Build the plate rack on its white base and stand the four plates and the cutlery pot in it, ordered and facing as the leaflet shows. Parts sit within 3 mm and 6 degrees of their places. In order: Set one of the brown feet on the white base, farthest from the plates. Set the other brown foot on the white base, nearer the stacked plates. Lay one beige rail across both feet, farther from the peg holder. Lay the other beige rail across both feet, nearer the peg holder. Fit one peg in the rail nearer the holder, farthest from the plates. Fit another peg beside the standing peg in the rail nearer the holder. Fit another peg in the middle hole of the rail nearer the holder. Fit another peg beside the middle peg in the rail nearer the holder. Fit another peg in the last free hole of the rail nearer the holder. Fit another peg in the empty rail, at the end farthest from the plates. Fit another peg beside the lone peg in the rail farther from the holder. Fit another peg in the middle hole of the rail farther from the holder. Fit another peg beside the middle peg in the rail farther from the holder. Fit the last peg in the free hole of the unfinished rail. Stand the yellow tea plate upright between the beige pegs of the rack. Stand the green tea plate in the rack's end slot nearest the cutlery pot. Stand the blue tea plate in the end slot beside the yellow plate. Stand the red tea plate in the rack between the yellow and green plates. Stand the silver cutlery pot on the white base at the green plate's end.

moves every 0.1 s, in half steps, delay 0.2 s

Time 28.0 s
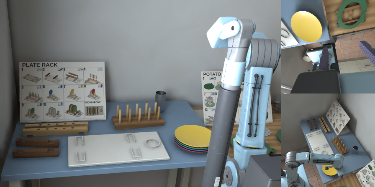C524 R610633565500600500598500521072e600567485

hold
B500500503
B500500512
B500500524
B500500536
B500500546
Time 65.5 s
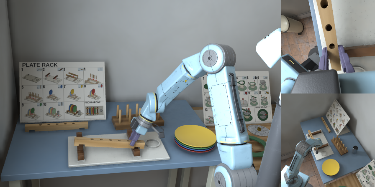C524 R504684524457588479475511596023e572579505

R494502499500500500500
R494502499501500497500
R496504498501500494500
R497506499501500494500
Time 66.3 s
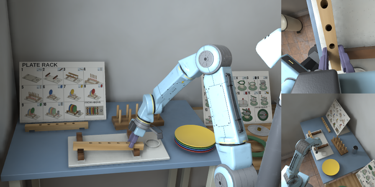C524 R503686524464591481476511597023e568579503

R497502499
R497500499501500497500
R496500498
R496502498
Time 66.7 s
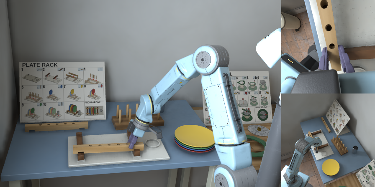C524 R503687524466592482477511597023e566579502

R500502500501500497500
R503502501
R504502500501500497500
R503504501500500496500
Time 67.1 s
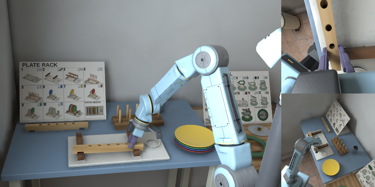C524 R503687524467592482477510597023e566579502

R500504500501500494500
R497504499
R497506502
R496506505501502497500
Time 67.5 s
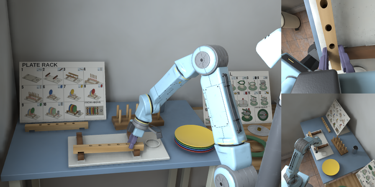C524 R503687524468593483477510597023e565579502

R497506507
R497506507501502497500
R499506506503502501500
R501506502508500502500
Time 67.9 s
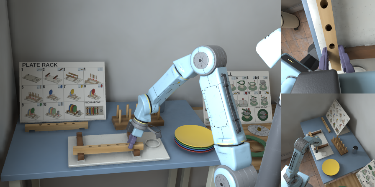C524 R503687525470594483478511597023e564579502

R500506500510498501500
R501506497510496501500
R501506497508496502500
R500504500508500502500
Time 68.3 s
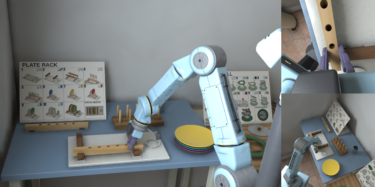C524 R503689525468594488478505597023e564579501

R500504500
R502504499
hold
hold
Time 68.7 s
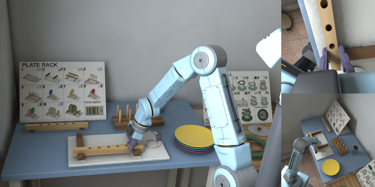C524 R503689524467594492477500597023e564578500

R500500500500500500500
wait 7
R500500500500500500514
R500500500500500500509
hold
hold
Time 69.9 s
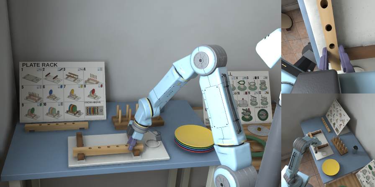C524 R503689524467594493477500597033e564578500

R500496500
R501480497
R498460497
R485444507
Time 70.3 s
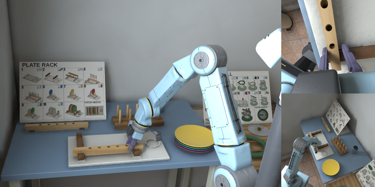C524 R503687524467594492477500597032e565577498

R468440524503500501510
R444462542506500501500
R427490552507500503500
R419504559507500503500
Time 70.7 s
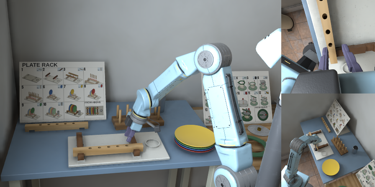C524 R496676529466594495477497597042e564576495

R422502560507500503500
R421502558508500505500
R417504560509500504500
R421504558508500502500
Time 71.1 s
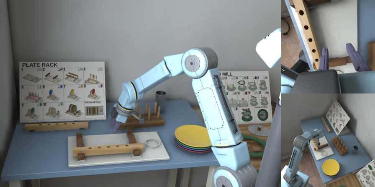C524 R478677542464593499477492597042e552584503

R421504558509500504500
R419504559508502505500
R420502557508502505500
R419502559509500504500
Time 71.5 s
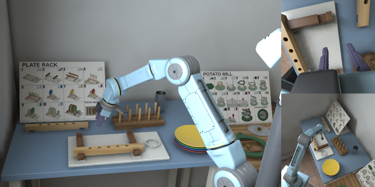C524 R462678553463593504477487596042e540596509

R421506558508500505500
R429516553507500503500
R440526544507500503500
R461536529
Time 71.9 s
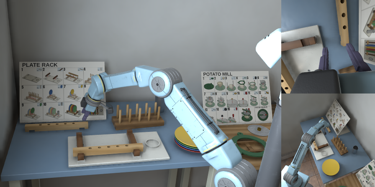C524 R444679566460591509478481596042e527613515

R483536515
R496520505
hold
hold
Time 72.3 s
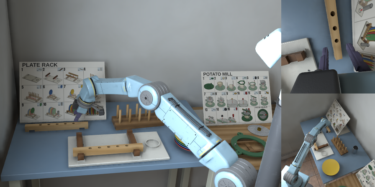C524 R437686571460591511478479595042e522623517

hold
R500514504503500501500
R499530510
R500540514502502499500
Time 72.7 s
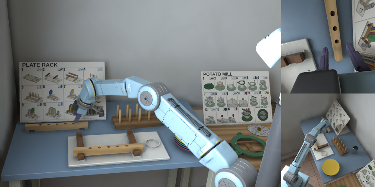C524 R437686571459591511478478595042e522623518

R499542517
R498538515
R497528511501500502500
hold
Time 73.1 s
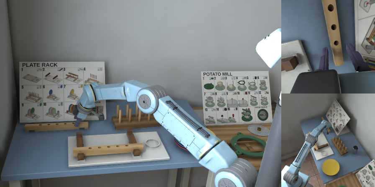C524 R437695574460591513479477595042e521629520

R500504500
hold
R500500500500500500460
R500500500500500500460
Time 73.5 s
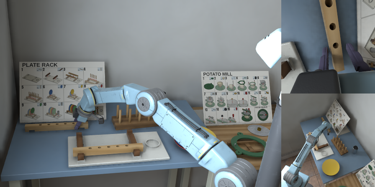C524 R437698575459590513479477595042e521630520

R500500500500500500460
R500500500500500500466
hold
hold
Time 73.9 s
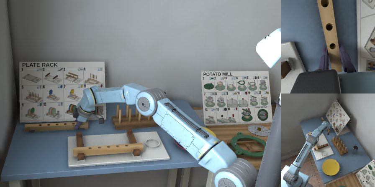C524 R437697575459590513479477595023e521630520

R500496500
R500478500
R506456499
R530442491496500500500
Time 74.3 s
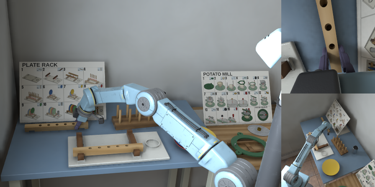C524 R437696575459590513479477595023e521629520

R557444481489500502500
R579458472486498504500
R589474466485498502500
R596480464482498502500
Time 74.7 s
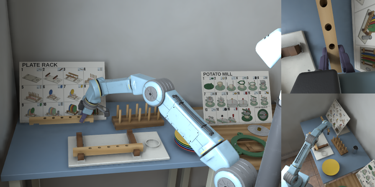C524 R450684570458591506478484596023e531614520

R596480462482498502500e577432495
R596482462483498503500
R595482463483498503500
R597482466482500502500
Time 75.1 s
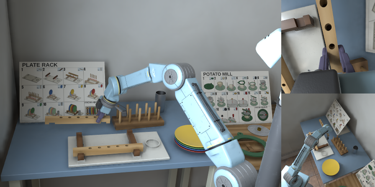C524 R469681563457590496478494597023e548598519

R596484464482500502500
R589492466485498502500
R582504468485498502500
R553520479
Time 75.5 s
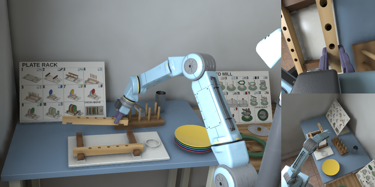C524 R490678556456589485477505597023e564589517

R525534491496500500500
R505524497
R502508499
hold
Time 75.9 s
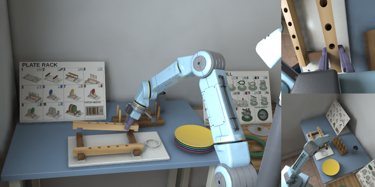C524 R497683553456588481477509597023e569589519

R500500500498500501500
hold
hold
R501506502498500504500
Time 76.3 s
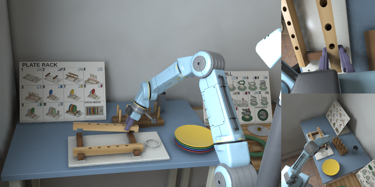C524 R497683553456588481477510597023e569589519

R501512502494500506500
R501514502496500505500
R500510500
R497504499
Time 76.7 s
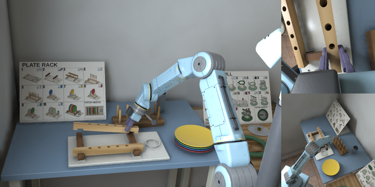C524 R497685553454586478476512596023e570591522

R494502499
R494500499500500500500
R494502499501500497500
R497504499501500494500
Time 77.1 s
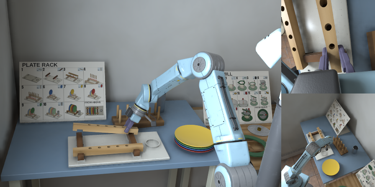C524 R496686553454586478476511596023e569591522

R497506499501500494500
R500508500503500493500
R503510501502500492500
R503508501502500492500
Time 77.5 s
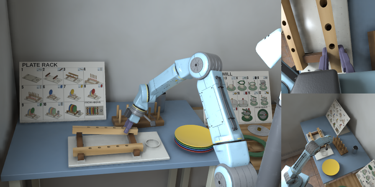C524 R496687553459589480477511597023e566591521

R501502502501500494500
R500500500501500497500
R497500499
R494500499
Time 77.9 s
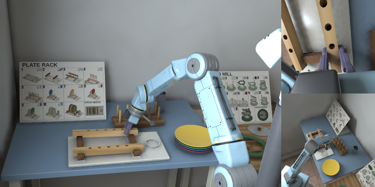C524 R496688553463591481477511597023e564591520

R496500498501500497500
R500500500
R503500501
R503500501500500500500
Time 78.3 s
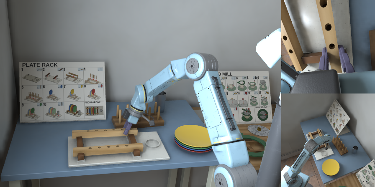C524 R496688553464591481478512597023e563591519

R503500501501500497500
R500502500
R498502501501500497500
R497502502
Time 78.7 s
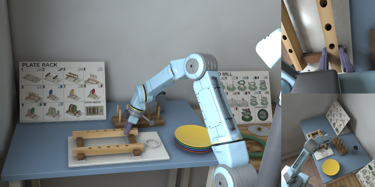C524 R496688553465592481478512597023e562591519

R498504504
R499502506502502499500
R498504508502504499500
R499504503504502500500
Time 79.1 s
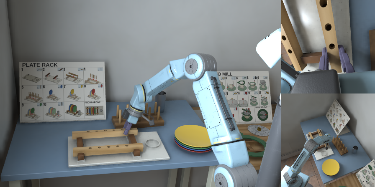C524 R496689554466592481478511597023e562592519

R499504503507500500500
R500506500510498501500
R500508500509496504500
R500508500508498502500
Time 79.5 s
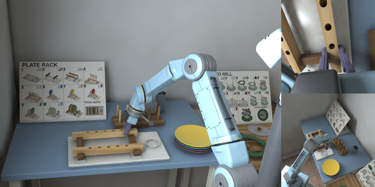C524 R496690554465593487478506597023e561591518

R500506500508500502500
R500504500506500501500
hold
hold
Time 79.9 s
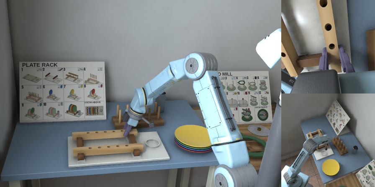C524 R496690554464593491478501598023e562590517

R500500500500500500500
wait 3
R500500500500500500515
R500500500500500500510
hold
hold
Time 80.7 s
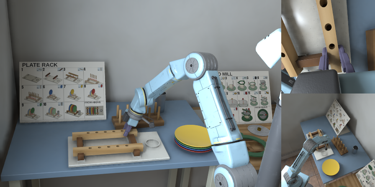C524 R496690554464593491478500597030e562590517

hold
R501484497
R502462496
R501444502498506497500
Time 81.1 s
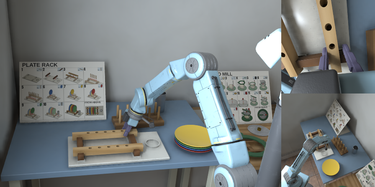C524 R496689554464593491478501597033e562589516

R497436511494514494490
R493448519493522493500
R492472526494530490500
R491490527493532488500
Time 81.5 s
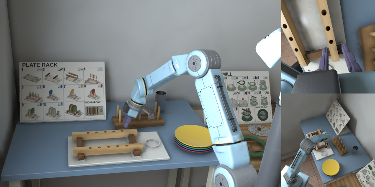C524 R496677556466594492488504599023e562585511

R491492527491532489500
R494490528491532489500
R494490528493532488500
R491490527493532488500
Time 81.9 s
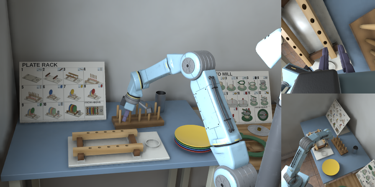C524 R494674562474596493516511598023e556588511

R492490529495534489500
R492492529495534489500
R491490527496532490500
R492490529496532490500
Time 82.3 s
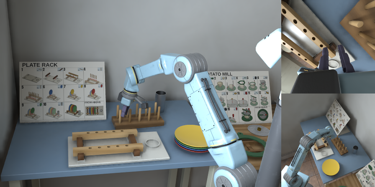C524 R492672568480598495539513591023e550591511

R494490528495532489500
R492490526495532489500
R491490527498534489500
R491490527499534491500
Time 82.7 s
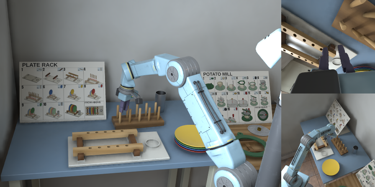C524 R490670575488599496564510576023e544596513

R492490529499534491500
R494490528501534490500
R492490526501532490500
R491496527501532490500
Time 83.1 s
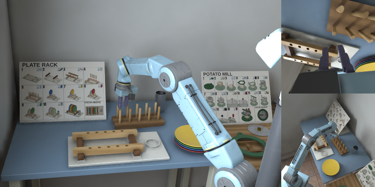C524 R488668580494600499580506560023e538602515

R492506526499532491500
R494520518500522496500
R499534510501512497500
R500528504
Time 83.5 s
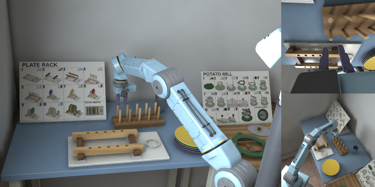C524 R487669585500600499591500541023e534610519

hold
R500500500
hold
R500502500
R500520500
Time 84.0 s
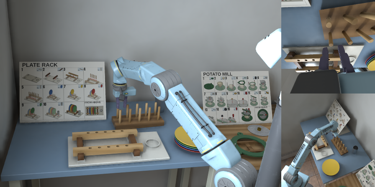C524 R487673586501600500592500539023e533611519

R500542500
R501552502
R504548502
R504532502
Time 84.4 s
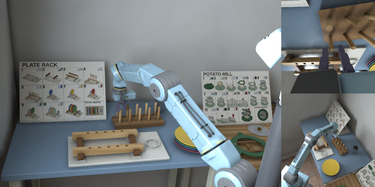C524 R487681586501600500592500539023e532613520

hold
R500500500
R500498500498500501477
hold
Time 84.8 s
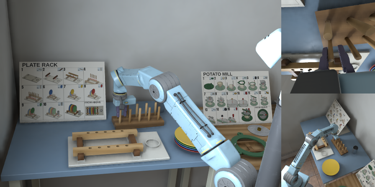C524 R487684586500600499592500539023e532614520

R500500500
hold
hold
hold
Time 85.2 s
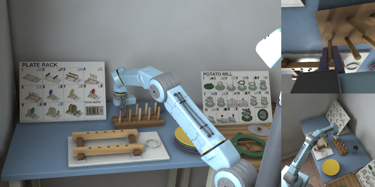C524 R487684586500600499592500539010e532614521

hold
R500482500
R500460500
R490444487
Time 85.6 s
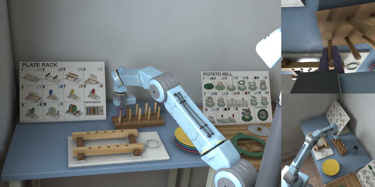C524 R487683586500600499592500539010e532613521

R476440473
R456452452
R442470433
R434480423
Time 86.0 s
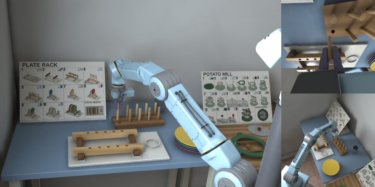C524 R481670578500600499592500539010e531609516

R434478423
R435480425
R434480423
R436488427
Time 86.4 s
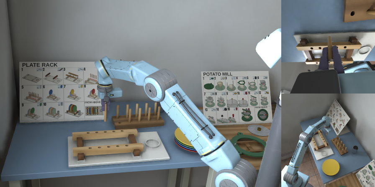C524 R466666561500600499592500539010e525607506

R440500434
R457518454
R481532477
R494528494
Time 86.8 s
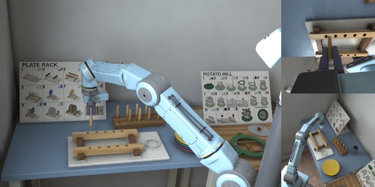C524 R455667548500600499592500539010e519608499

hold
hold
hold
R500500500
R501504497
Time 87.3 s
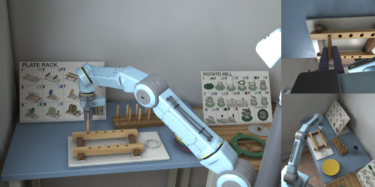C524 R455670548500600499592500539010e519609498

R501508497
R501510497
R500512500
R500512500
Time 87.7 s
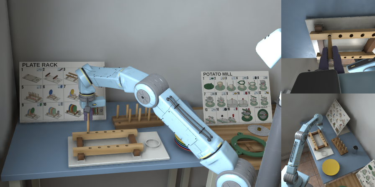C524 R455671547500600499592500539010e519609498

R500512500
R500512500
R500512500
R500512500
